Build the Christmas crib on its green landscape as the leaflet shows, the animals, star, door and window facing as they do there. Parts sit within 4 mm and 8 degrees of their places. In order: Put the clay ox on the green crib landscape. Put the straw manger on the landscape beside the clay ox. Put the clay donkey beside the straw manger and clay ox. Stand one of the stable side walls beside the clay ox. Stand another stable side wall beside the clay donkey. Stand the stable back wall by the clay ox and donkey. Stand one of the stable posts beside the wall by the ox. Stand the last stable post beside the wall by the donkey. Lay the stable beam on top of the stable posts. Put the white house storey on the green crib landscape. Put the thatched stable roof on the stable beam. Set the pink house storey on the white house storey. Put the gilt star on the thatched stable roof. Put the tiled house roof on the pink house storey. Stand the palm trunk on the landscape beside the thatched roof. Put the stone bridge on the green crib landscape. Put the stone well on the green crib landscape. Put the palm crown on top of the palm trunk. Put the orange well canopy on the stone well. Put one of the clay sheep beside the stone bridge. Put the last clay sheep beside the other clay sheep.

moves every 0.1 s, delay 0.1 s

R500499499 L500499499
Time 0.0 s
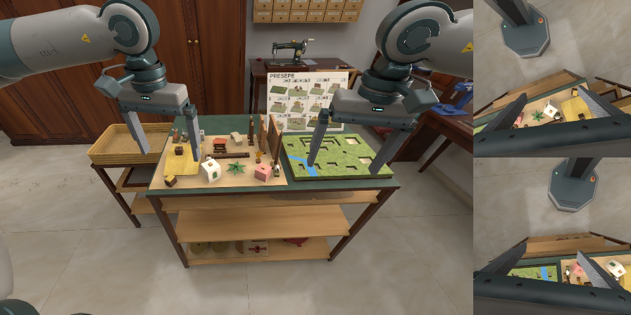C542 R563578330500600500402500519128e637525292 L459578341500600500402500519128e378525325 E511541

R500497499 L500497499
R500490499e499492501 L500490499e501492501
R500481499e499483501 L500481499e501483501
R500472498e499476501 L501472498e502475501
R500470498e499475501 L500470498e502474501
R500471499e499475501 L500471498e502475501
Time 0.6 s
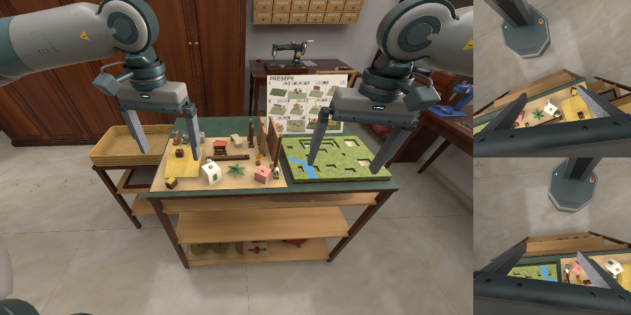C542 R562577330500600500402500519128e637523292 L460577341500600500402500519128e378523324 E511541

R500474499e500477501 L500474499e501477502
R500475499e500476501 L500475499e501476502
R501478499e501477501 L500478499e501476502
R501485499e501483501 L500484499e500482501
hold
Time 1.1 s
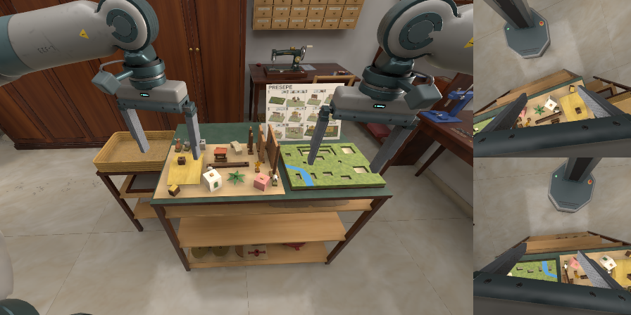C542 R563578330500600500402500519128e637524292 L459577341500600500402500519128e378524324 E511541

hold
L501499499
hold
hold
hold
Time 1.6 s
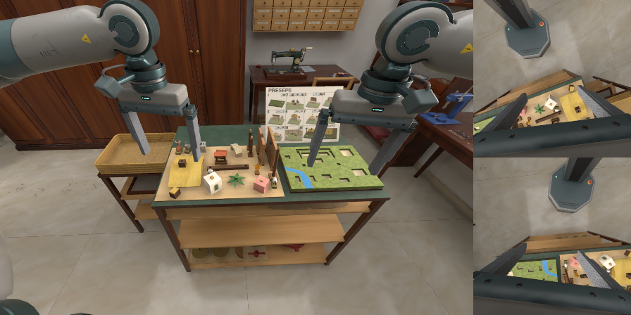C542 R563579330500600500402500519128e637525292 L460578341500600500402500519128e378525324 E511541

B503501504
B511505514
B521511528
B531516541
B539520552
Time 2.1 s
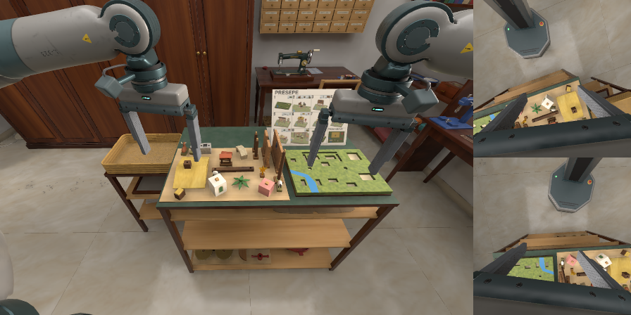C541 R562579331499600500402499519128e634526299 L459578342499600500402499519128e374526327 E511541

B545523560
R498498498 B548525565
B548526566
B546525564
B542523559
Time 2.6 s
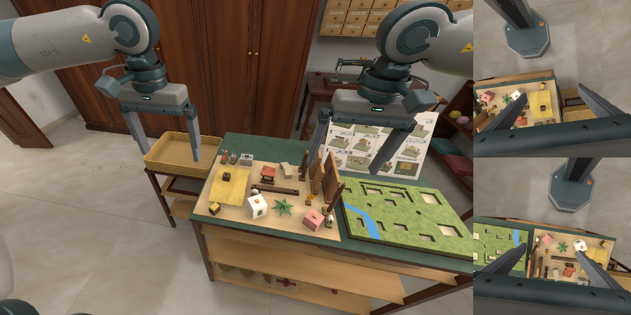C542 R562579330500600500402500519128e634525297 L459578341500600500402500519128e374525324 E511541

B537520550
B529515539
B519509527
B509504513
hold
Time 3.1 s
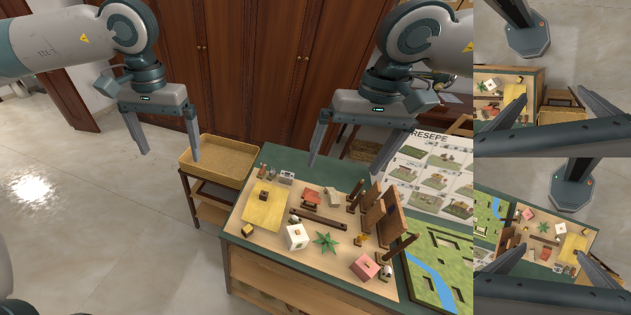C542 R563579329500600499402501519128e638525290 L460578340500600499402501519128e378525323 E511541

hold
hold
hold
hold
hold
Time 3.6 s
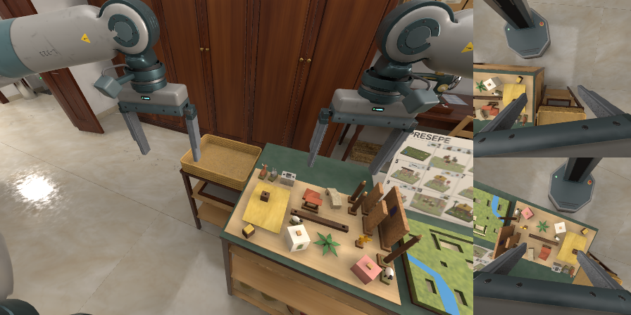C542 R563578330500600500402500519128e637525292 L460578341500600500402500519128e378525325 E511541

hold
hold
E495500
E474500
E442500
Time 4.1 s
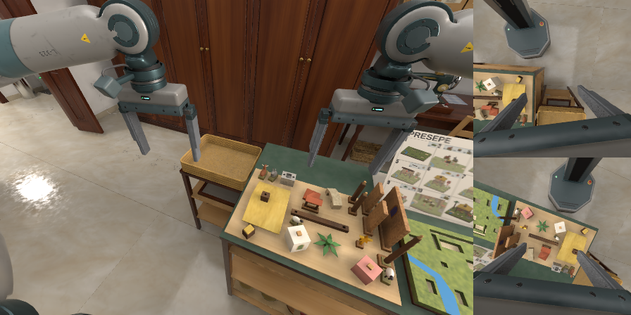C542 R561578331500600500402500518128e636525294 L458578340500600500402500518128e377525323 E510541

E409500
E390500
E389500
E407500
E440500
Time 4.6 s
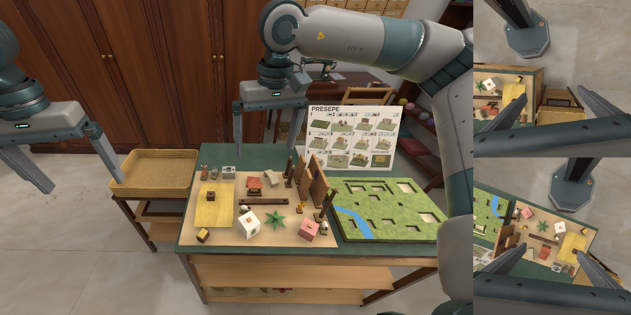C542 R506578347500600500405500469128e589525350 L411578306500600500405500468128e347525252 E482541

hold
hold
hold
hold
hold
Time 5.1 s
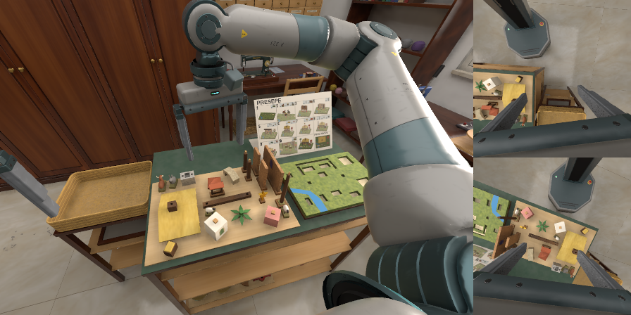C542 R488578346500600500411500454128e570525362 L400578291500600500411500454128e346525228 E473541

hold
R493493503500501500460 L492500495
R483486508500502499460 L483500491
R468482516501504498460 L471499486
R456483521502505498460 L463499482
R447487526502506498460 L464499483
R444491528502507498465e439492497 L472500486
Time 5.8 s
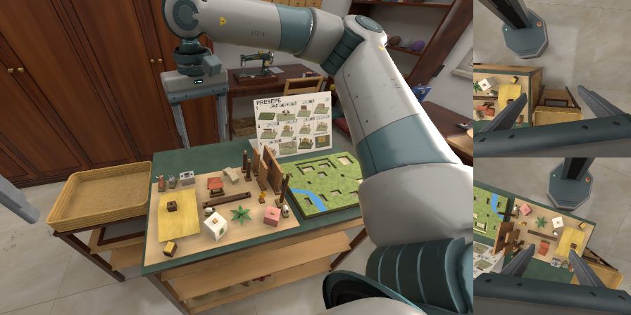C542 R476573353502600500409502459056e555521363 L390578287500600500411500454128e342530217 E473541

R443494529502507497500e437490493 L485499492
R444498529502507498500e437485488 L494499496
R445505529502507498500e437490486
R446513529502507498500e438499485
R450525527503507499500e440512488
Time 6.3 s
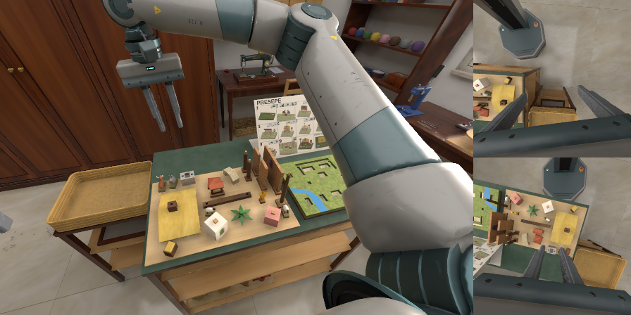C542 R451572365507600501405507469036e528517358 L384578284500600500411500454128e342531213 E473541

R454536524503506499500
R461546521502505499500
R466551518502504499500
R472556516502504499500
R476559513
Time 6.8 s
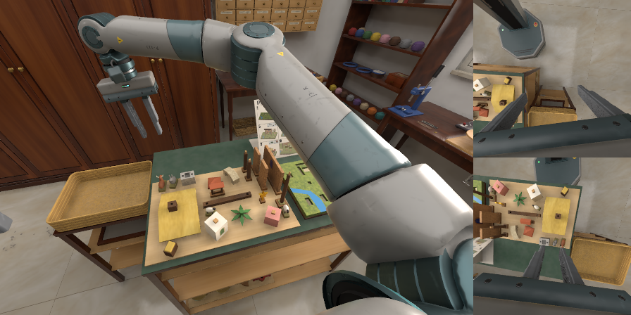C542 R432590375511599501403511477036e507529354 L384578284500600500411500454128e342531214 E473541

R480561511501502500500
R483563509501502500500
R487564507501502500500
R489565505
R493563504501501500500
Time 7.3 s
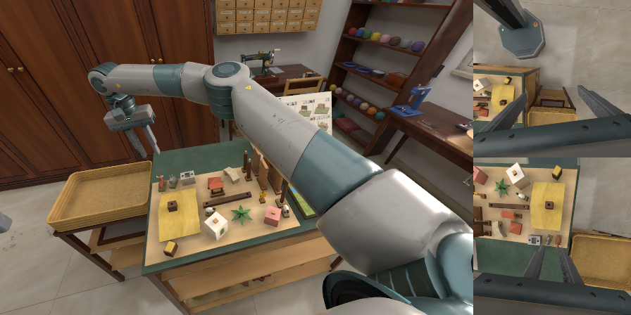C542 R424617379512599502403512480036e496546351 L384578284500600500411500454128e343531214 E473541

R496559503
R498551501
R499540500
R501524500
R501511500
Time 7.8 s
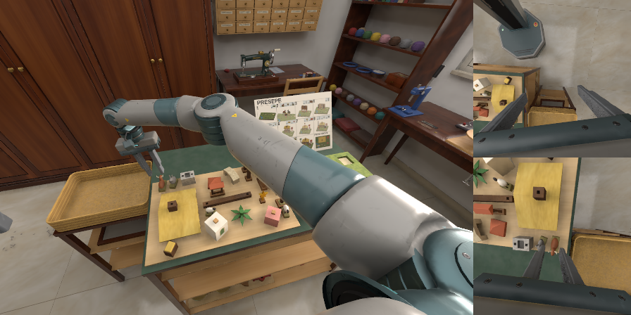C542 R421640381513599502403513481036e492559348 L384578284500600500411500454128e343531213 E473541

hold
hold
hold
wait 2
R503498498 L503498499
R503497498
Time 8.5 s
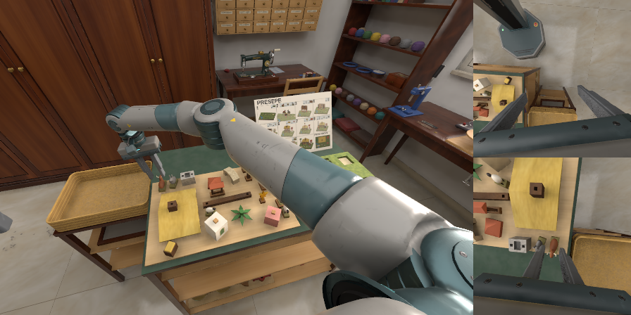C542 R421642381512599502403512481036e492559348 L384578284500600500411500454128e343531214 E473541

hold
hold
hold
R502510499
R502520500501501500500
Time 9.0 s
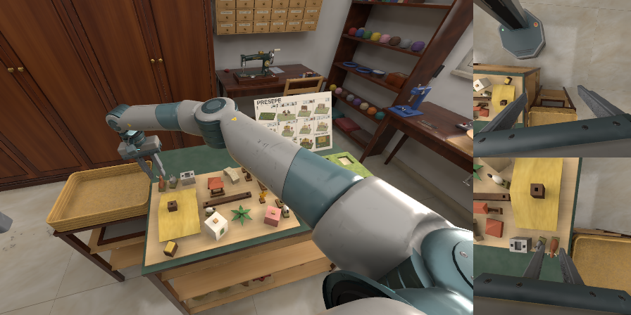C542 R422642381512599502403512481036e492560348 L385578284500600500411500454128e343531214 E473541

R502530500
R501531500
R502528499
R502521499
R502513499
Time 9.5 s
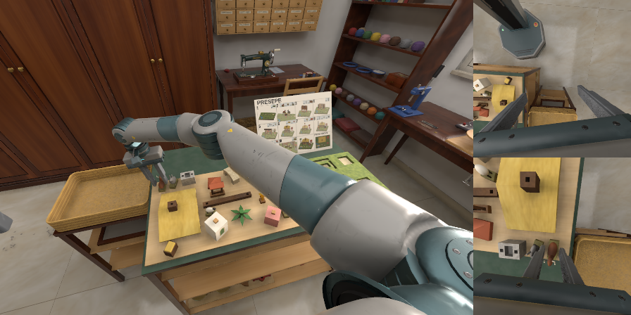C542 R422654381512599503402513482036e490567346 L385578284500600500411500454128e343531214 E473541

hold
hold
hold
R501499499500500500478
hold
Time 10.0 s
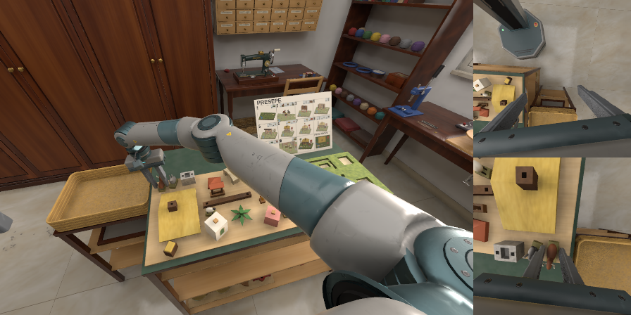C542 R422656381512599503402513482024e490568345 L385578284500600500411500454128e343531214 E473541

hold
hold
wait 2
R503486499
R504472499
R509453501500502501500
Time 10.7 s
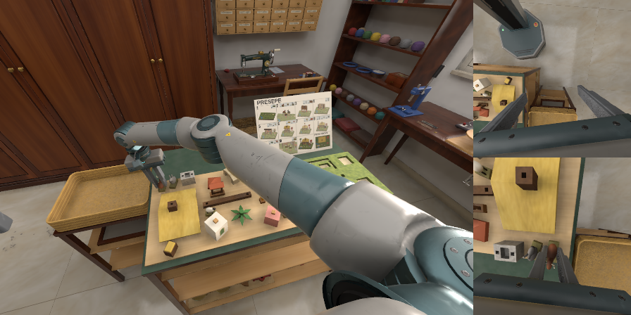C542 R422654381513599503402513482023e491566346 L385578284500600500411500454128e343531214 E473541

R514442501499503500500
R523437502499506500500
R532438503499508500500
R543445505500511500500
R552454506499513500500
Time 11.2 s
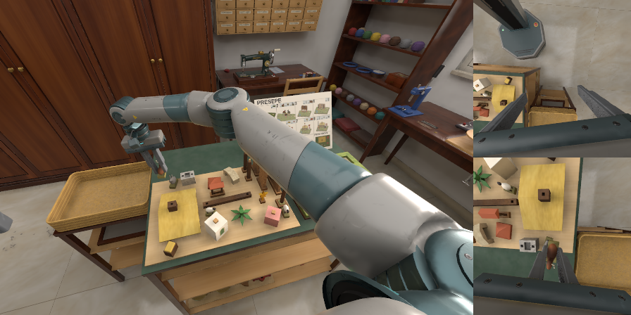C542 R430630382512599503401512489023e505550356 L385578284500600500411500454128e343531214 E473541

R560469507499515500500
R566482509499517500500
R570492509499518499500
R571497509499519499500
R571499509499519499500
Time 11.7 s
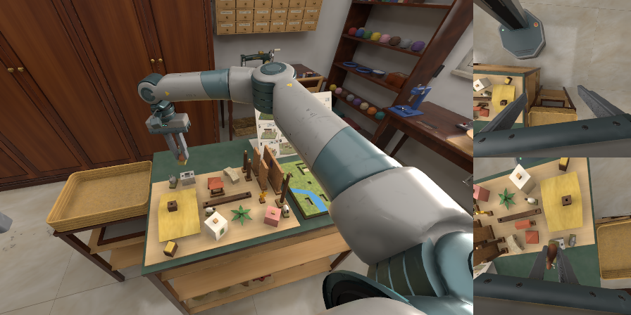C542 R456620386512599500402512513023e533543365 L384578284500600500411500454128e342531213 E473541

R571499509499518500500
R571499509499518500500
R571499509499518500500
R570500509499518499500
R570500509500518499500
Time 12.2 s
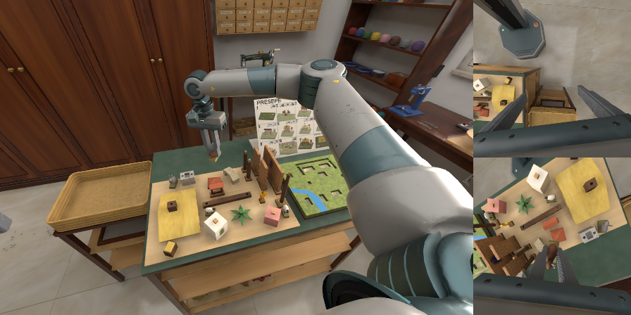C542 R486620390511599496409512539023e562543367 L384578284500600500411500454128e342531213 E473541

R570499509500519499500e558501491
R569499509500519500500e557498488
R569499509499518500500
R569499509499518500500
R569499509500518499500 L501499499
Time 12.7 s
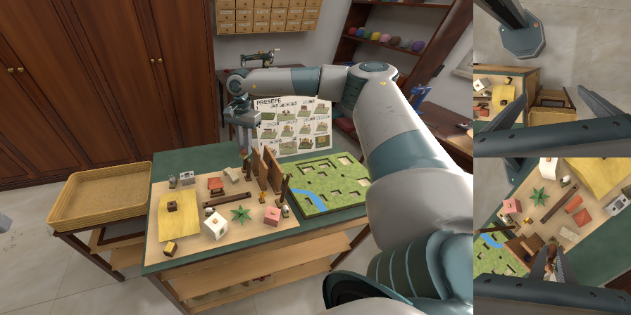C542 R516620395509599492423512563023e588544361 L384578284500600500411500454128e342531213 E473541

R569499509500518499500
R568499509500518499500
R568499509500518500500
R568499509500518500500
R569500509500518500500e536504478
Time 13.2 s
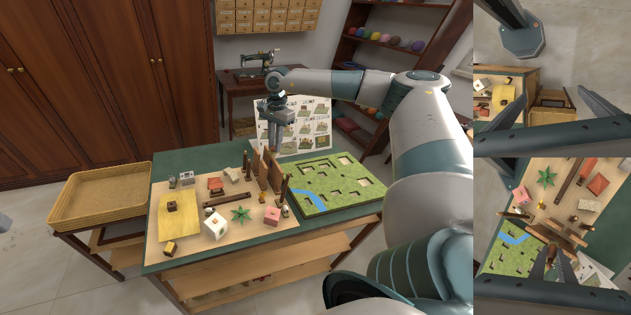C542 R545620399507599490443512581023e609546351 L384578284500600500411500454128e342531213 E473541

R567506509500518499500e532503478
R565513509500517499500
R558526508500515499500
R551539506500514499500
R540550505501511499500
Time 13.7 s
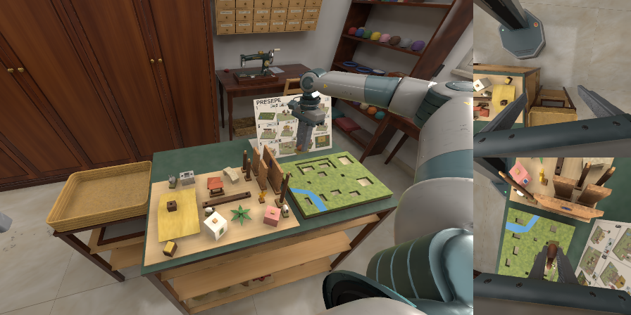C542 R573626404504599487466513593023e621550343 L384578284500600500411500454128e342531214 E473541

R530555503501508500500
R519550502
R509539500501502500500
R503523499
hold
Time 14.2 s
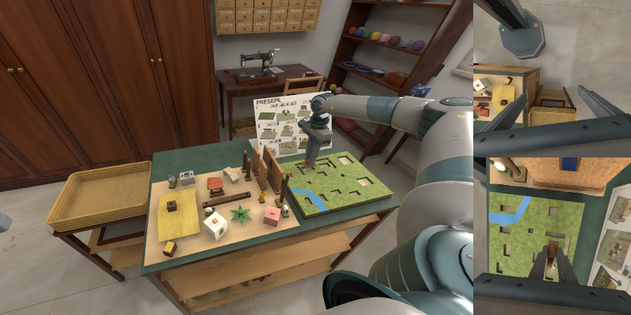C542 R583648405503599487475513596023e622556342 L384578284500600500411500454128e341531213 E473541

hold
hold
hold
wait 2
R498498499
R497498499
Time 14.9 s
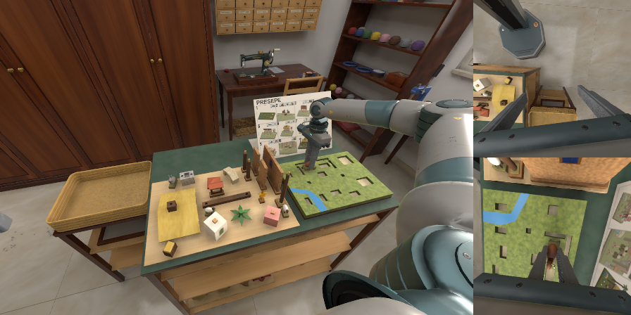C542 R584649405503599488475513596023e622557342 L384578284500600500411500454128e342531214 E473541

hold
hold
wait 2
R500499500
R501500500
hold
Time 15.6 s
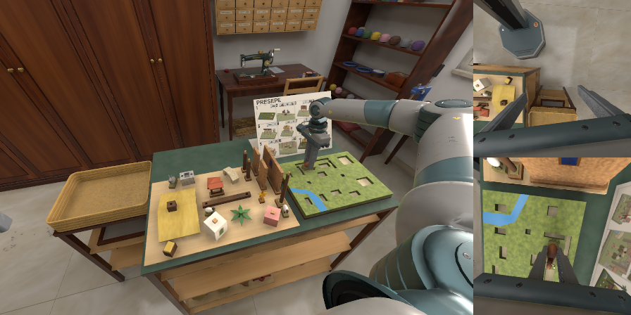C542 R583649405503599488475513596023e621557343 L384578284500600500411500454128e342531214 E473541

R500501499
R500501499
R500502499
R500503499
R500505499
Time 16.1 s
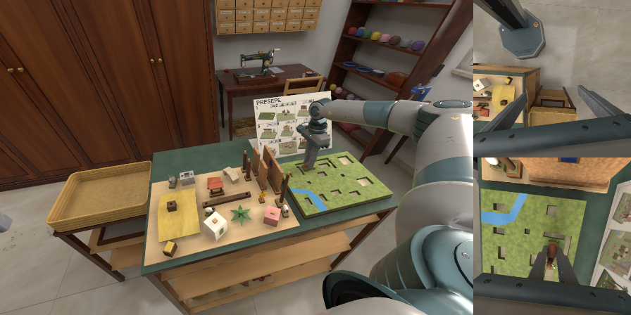C542 R583651405503599488475513596023e621557343 L384578284500600500411500454128e342531214 E473541

R500506499
R500506499
R499504499
hold
hold
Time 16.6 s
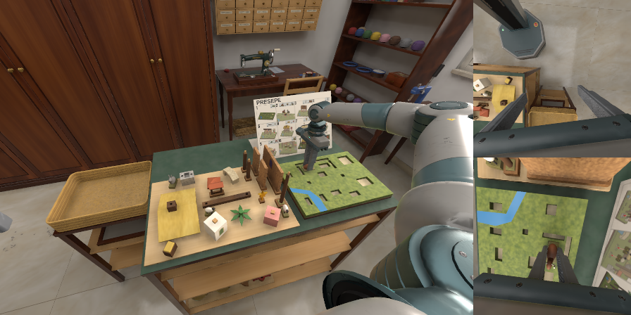C542 R583653405503599488475513596023e621558343 L384578284500600500411500454128e342531214 E473541

hold
R500499499500500500510
R500499499500500500509
hold
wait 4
R499487498e501493499
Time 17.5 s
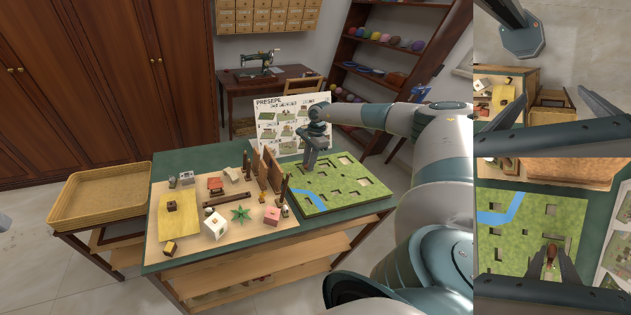C542 R583653405503599488475513596032e621558343 L384578284500600500411500454128e342531214 E473541

R498474498e503489497
R493457495501501500500e506486496
R488447490500502500518e506484494
R479443484500502500500
R471445479500503500500
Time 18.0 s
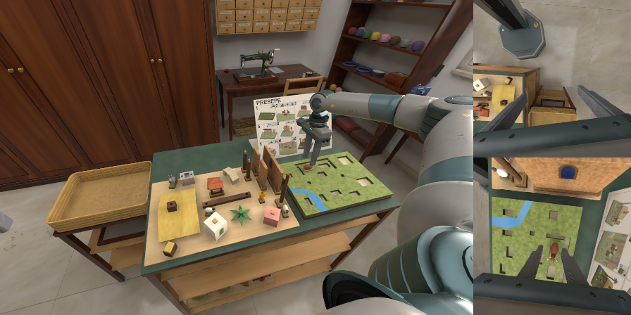C542 R579637403503599488477512596050e624553341 L384578284500600500411500454128e341531214 E473541

R463451475501504500500
R458457471501505500500
R454464468500505500500
R451470466500505500500e490489508
R448477464500505501500e486488511
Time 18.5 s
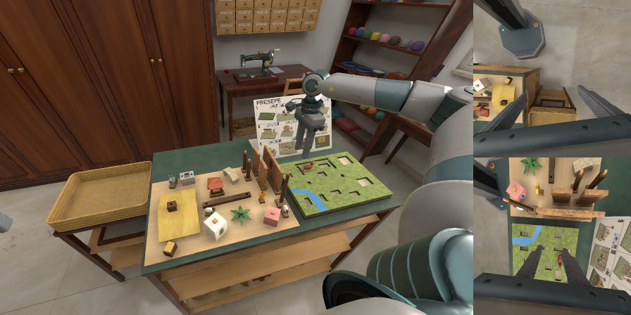C542 R561619391502599490483510598050e623548341 L384578284500600500411500454128e341531214 E473541

R446483463501505501500
R445489462501506501500
R444493462501506501500
R444497462500506501500
R444499462500506501500e466490522
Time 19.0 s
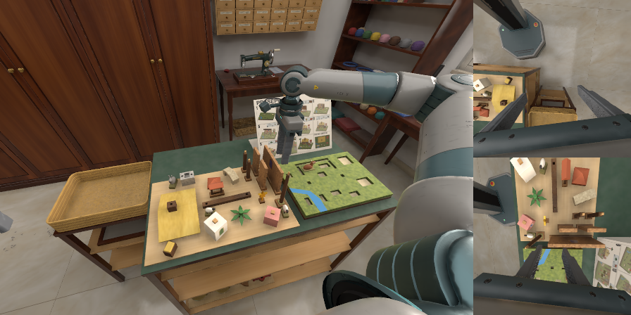C542 R537614375501600492492508599050e615544347 L384578284500600500411500454128e342531214 E473541

R444499462501506500500
R445499462501506500500
R445500461501506501500
R445500461501506501500
R445501462501505501500e446493522
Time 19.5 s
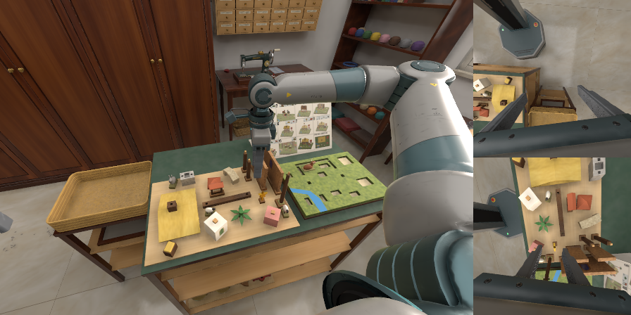C542 R513614359501600494501506600050e597540357 L384578284500600500411500454128e342531214 E473541

R445503462501505501500e443491520
R445506462501506501500
R445507462501506501500
R446509463501506501500
R447511463501505501500
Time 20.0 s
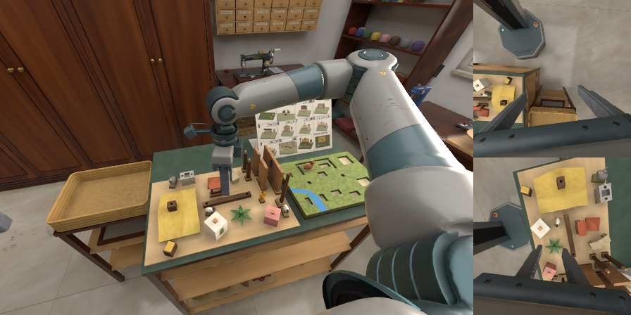C542 R489616343500600496510504599050e571537365 L384578284500600500411500454128e342531214 E473541

R447515463501505501500e432504507
R448517464501505500500e429505503
R449521465501506500500e429509499
R450524465501506501500e433513496
R452529467501505501500
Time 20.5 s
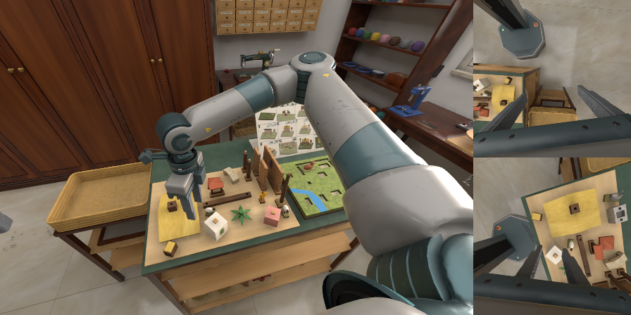C542 R466625327501600498518502598050e540540366 L384578284500600500411500454128e342531214 E473541

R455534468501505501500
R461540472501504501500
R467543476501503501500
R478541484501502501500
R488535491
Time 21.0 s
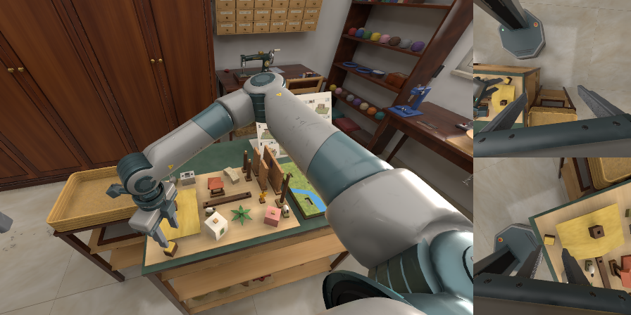C542 R449642316501600499524501597050e517552362 L385578284500600500411500454128e342531214 E473541

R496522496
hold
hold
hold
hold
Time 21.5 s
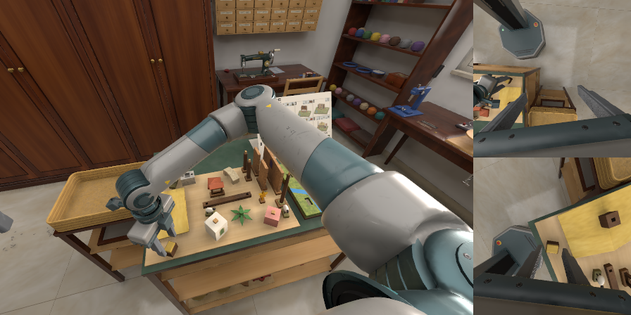C542 R448648315500600500524500597050e515556361 L385578284500600500411500454128e342531214 E473541

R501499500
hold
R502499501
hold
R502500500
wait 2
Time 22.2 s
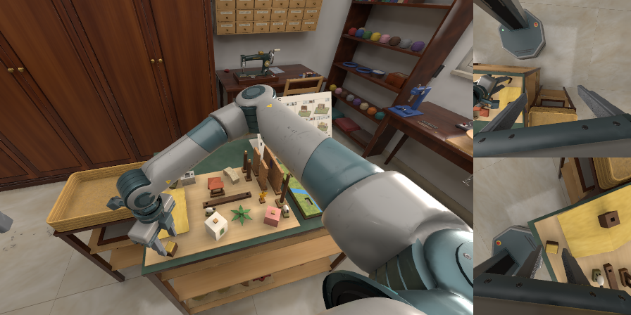C542 R448648315500600500524500597050e516556361 L385578284500600500411500454128e342531214 E473541

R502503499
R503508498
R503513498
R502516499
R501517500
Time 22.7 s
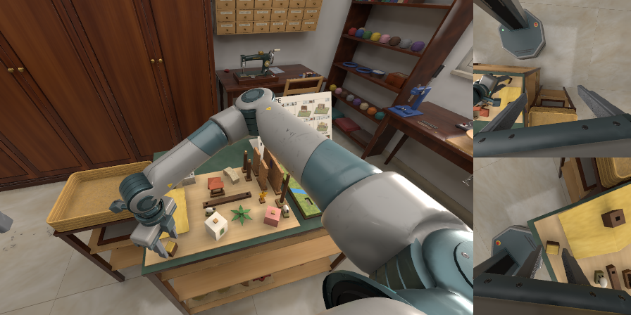C542 R449652315500600500524500597050e515559361 L385578284500600500411500454128e342531214 E473541

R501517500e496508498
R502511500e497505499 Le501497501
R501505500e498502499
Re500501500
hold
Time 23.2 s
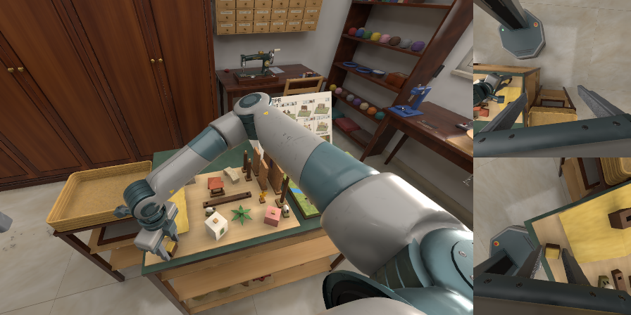C542 R449657315500600500524500597050e515561360 L385578284500600500411500454128e343530214 E473541

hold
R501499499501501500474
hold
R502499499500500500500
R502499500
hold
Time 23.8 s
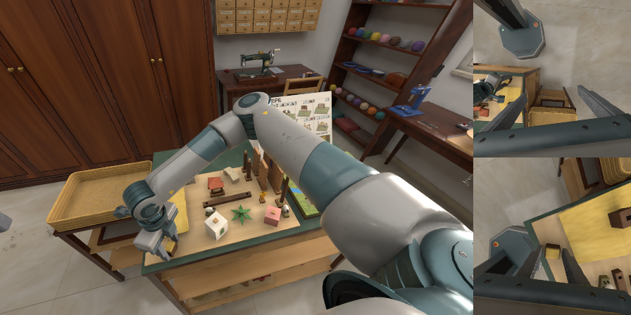C542 R449657315500600500524500597050e515561360 L385578284500600500411500454128e343530214 E473541

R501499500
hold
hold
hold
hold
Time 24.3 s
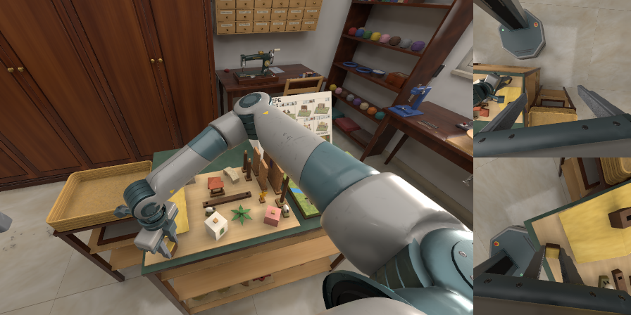C542 R449657315500600500524500597035e515561360 L385578284500600500411500454128e343530213 E473541

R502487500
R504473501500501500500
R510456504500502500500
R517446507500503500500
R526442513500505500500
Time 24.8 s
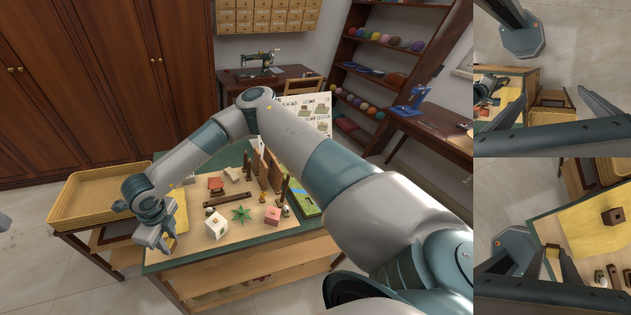C542 R450647316500600500526500597035e519553362 L385578284500600500411500454128e343530213 E473541

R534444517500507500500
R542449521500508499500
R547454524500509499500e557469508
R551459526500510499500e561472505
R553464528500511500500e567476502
